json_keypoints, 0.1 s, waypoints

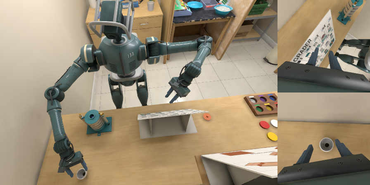R 687 -332 99, 53 14 -83, 27 -96 1, 74. L 403 253 321, 16 -46 -87, -94 -35 1, 34. Base. Camera 783 64 983, -56 2 -83, 12 99 -6
{"right": {"points": [622.5, -349.1, 199.3, 674.0, -287.0, 98.8, 699.3, -377.2, 99.8]}, "left": {"points": [383.8, 308.7, 425.7, 377.8, 243.5, 321.5, 428.5, 262.4, 320.8]}, "base": [0.0, 0.0, 0.000]}

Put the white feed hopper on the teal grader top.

{"right": {"points": [627.7, -350.6, 173.4, 682.4, -289.0, 74.3, 706.1, -379.5, 75.4]}, "left": {"points": [384.1, 309.3, 425.6, 377.9, 244.1, 321.5, 428.7, 262.9, 320.8]}}
